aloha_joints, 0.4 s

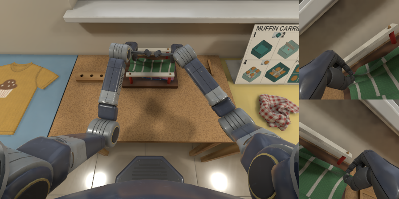R joints 22 43 -55 78 4 -62 43, 655 -121 84, 25 3 -97, 97 -9 24, 0, tips 16 38 123, 17 53 124, 6 45 63, -10 43 56, -22 42 51. L joints -17 37 6 72 -7 -58 8, 669 77 85, 23 -7 -97, -97 6 -24, 0, tips 15 -37 124, 17 -52 125, 6 -45 63, -10 -43 56, -22 -42 51. Torso joints 537. Base. Head 0 60. Camera 101 0 621, 50 0 -87, 0 -100 0
[-0.290, 0.638, 0.111, 1.261, -0.124, -1.007, 0.133, 0.00, 0.015, -0.037, 0.124, 0.017, -0.052, 0.125, 0.006, -0.045, 0.063, -0.010, -0.043, 0.056, -0.022, -0.042, 0.051, 0.383, 0.753, -0.953, 1.364, 0.072, -1.082, 0.757, 0.00, 0.016, 0.038, 0.123, 0.017, 0.053, 0.124, 0.006, 0.045, 0.063, -0.010, 0.043, 0.056, -0.022, 0.042, 0.051, 0.537, 0.000, 0.000, 0.000, 0.001, 1.049]

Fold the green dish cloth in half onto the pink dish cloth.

[-0.287, 0.634, 0.111, 1.260, -0.122, -0.997, 0.129, 0.00, 0.017, -0.051, 0.119, 0.019, -0.040, 0.120, 0.006, -0.044, 0.063, -0.010, -0.042, 0.056, -0.021, -0.042, 0.051, 0.381, 0.751, -0.953, 1.362, 0.066, -1.076, 0.760, 0.00, 0.016, 0.047, 0.119, 0.018, 0.045, 0.120, 0.006, 0.045, 0.063, -0.011, 0.043, 0.056, -0.021, 0.041, 0.051, 0.537, 0.000, 0.000, 0.000, 0.001, 1.049]
